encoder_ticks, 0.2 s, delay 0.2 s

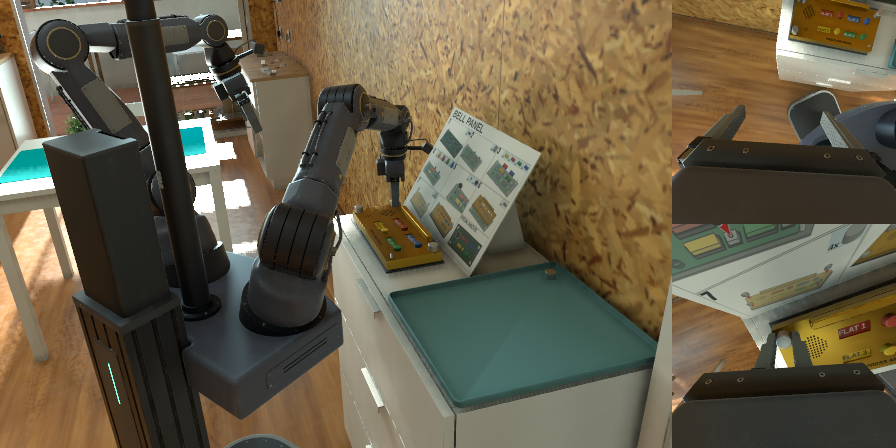R joints -31 73 -27 45 8 71 68, 622 9 862, 0 0 -100, -77 -64 0, 21. L joints 1 -16 13 111 -11 71 -19, 336 213 1123, 27 -15 -95, -50 -86 0, 110. Torso joints 487. Base. Camera -556 -875 1493, 66 62 -43, 66 -75 -7
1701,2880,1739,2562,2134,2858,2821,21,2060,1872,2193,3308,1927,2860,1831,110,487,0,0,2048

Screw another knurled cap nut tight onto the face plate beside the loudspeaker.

1660,2906,1612,2563,2263,2867,3387,0,2060,1872,2193,3308,1927,2860,1831,110,487,0,0,2048
